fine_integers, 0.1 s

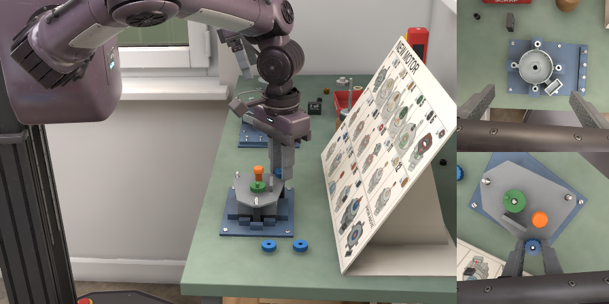R 462 -223 68, 0 0 -100, -53 85 0, 24. L 429 168 146, 29 -5 -95, -16 -99 0, 110. Base. Camera 363 -1192 571, 0 90 -43, 100 -2 -4
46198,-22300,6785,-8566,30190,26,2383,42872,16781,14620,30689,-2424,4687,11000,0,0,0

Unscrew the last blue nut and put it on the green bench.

46177,-22342,6717,-15885,27139,-63,50,42884,16736,14599,30697,-2426,4677,11000,-6,5,-5
